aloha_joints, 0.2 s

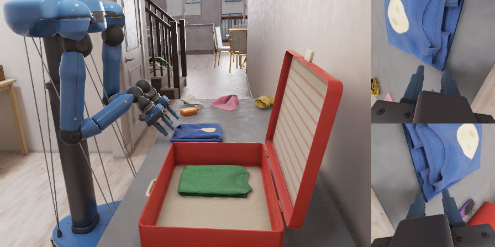R joints -40 -19 136 -25 -85 -55, 392 -75 52, 65 0 -76, 76 0 65, 34. L joints -38 -20 136 -24 -84 -56, 392 83 52, 65 0 -76, -76 0 -65, 34. Torso joints 602. Base. Camera 654 -1492 574, -12 94 -32, 99 11 -4
[-0.671, -0.345, 2.382, -0.420, -1.457, -0.979, 0.36, -0.701, -0.323, 2.370, -0.435, -1.484, -0.957, 0.36, 0.602, 0.000, 0.000, 0.000]

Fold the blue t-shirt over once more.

[-0.670, -0.327, 2.418, -0.399, -1.532, -1.001, 0.36, -0.699, -0.306, 2.407, -0.414, -1.553, -0.977, 0.36, 0.602, 0.000, 0.000, 0.000]
